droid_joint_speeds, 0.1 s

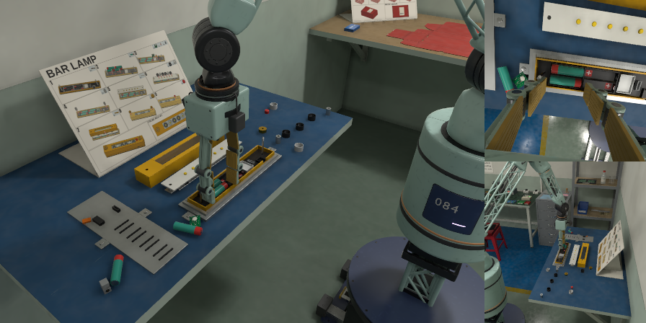R joints 44 36 117 -1 26 47, 510 -468 831, 0 0 -100, -100 1 0, 78. Torso joints 47. Base. Camera 1061 3 1408, -66 -49 -58, -60 80 0

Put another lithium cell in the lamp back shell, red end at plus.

[0.00, -0.17, -0.06, 0.00, 0.24, 0.08, 0.56, 0.000, 0.000, 0.000, 0.00]
